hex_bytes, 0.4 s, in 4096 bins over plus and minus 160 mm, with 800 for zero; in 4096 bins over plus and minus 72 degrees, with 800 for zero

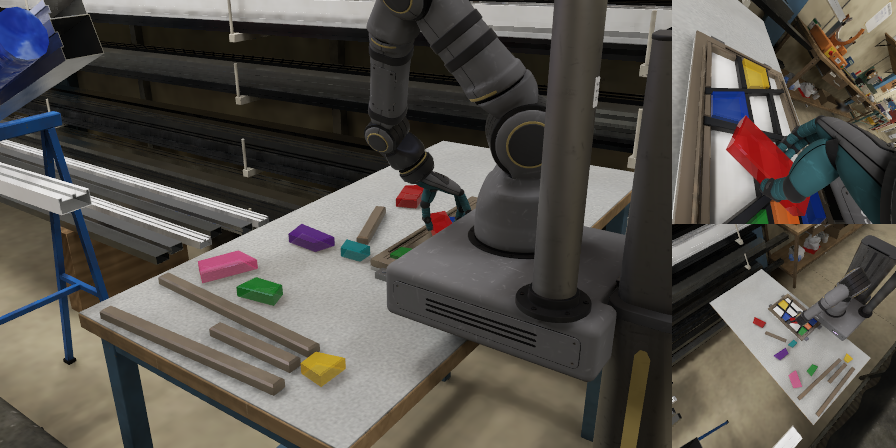R 178 507 1167, 0 100 -1, 100 0 5, 35, tips 12 14 104, 18 61 105, 3 62 105. Base. Camera 575, -2 39 92, 100 4 0

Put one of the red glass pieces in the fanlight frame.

928C9B8138087FCB32BFE800800800800800800800800800800800800
